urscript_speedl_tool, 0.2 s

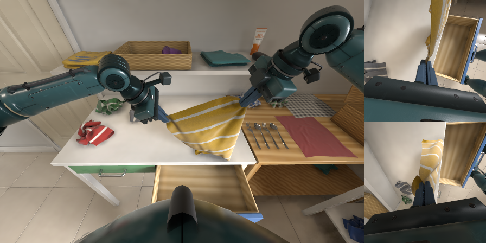R 195 231 337, -26 92 30, 17 34 -92, 2. L -60 297 336, 41 87 28, 8 27 -96, 2. Base. Head 0 43. Camera 1404, 0 68 73, 100 0 0

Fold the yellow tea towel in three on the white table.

speedl(in_tool([0.020, 0.119, 0.040, -0.05, 0.39, 0.47]), a=5) # right
rq_move(245) # right
speedl(in_tool([0.029, 0.068, -0.082, 0.05, -0.64, 0.07]), a=5) # left
rq_move(254) # left
set_base([0.000, 0.000, 0.00])
set_head([0.00, 0.00])
